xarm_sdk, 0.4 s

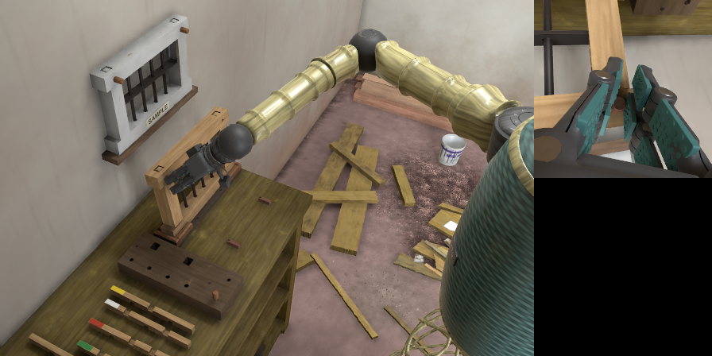R 853 -250 230, 69 2 -72, 33 88 34, 13. Base. Camera 489 704 1214, 9 -72 -69, -99 -17 4
arm.set_servo_cartesian([852.7, -249.7, 229.8, 154.7, 36.9, 143.4])
arm.set_gripper_position(102)
base.move(0.0, 0.0, 0.0)

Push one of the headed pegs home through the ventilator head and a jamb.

arm.set_servo_cartesian([836.9, -247.5, 222.8, 153.1, 40.6, 144.8])
arm.set_gripper_position(3)
base.move(-0.1, 0.0, 0.0)
